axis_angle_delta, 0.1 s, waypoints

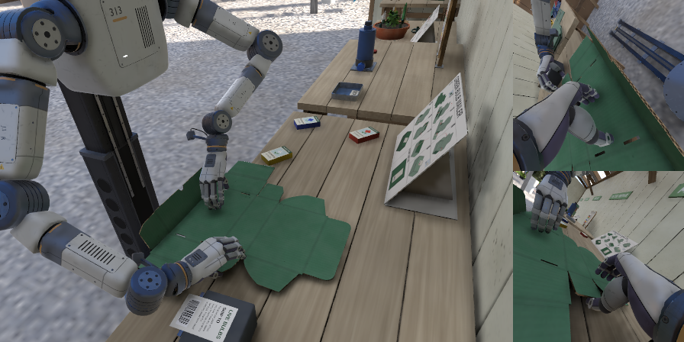R 455 -234 36, 21 53 -82, 30 76 57, 51, tips 15 14 125, 21 79 125, 4 79 125, -12 79 122, -27 82 109. L 308 -14 31, 22 5 -97, -2 100 4, 81, tips 15 1 124, 20 -96 125, 4 -94 125, -12 -95 122, -28 -95 107. Base. Camera 793 -682 688, -38 72 -58, 91 41 -7

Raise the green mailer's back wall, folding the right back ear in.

right position: 0.0 0.3 0.1; rotation: -0.38 0.86 0.34 2.2; gripper: 4.8; thumb: 0.0 0.4 0.0; index: 0.0 -0.2 0.0; middle: 0.0 -0.1 0.0; ring: 0.0 -0.4 0.0; little: 0.0 -0.5 0.0
left position: 2.8 -0.1 -2.0; rotation: -0.10 0.99 -0.05 9.4; gripper: 8.0; thumb: 0.0 0.0 0.0; index: 0.0 0.0 0.0; middle: 0.0 0.0 0.0; ring: 0.0 0.0 0.0; little: 0.0 0.0 0.0
base: 0.0 0.1 0.0
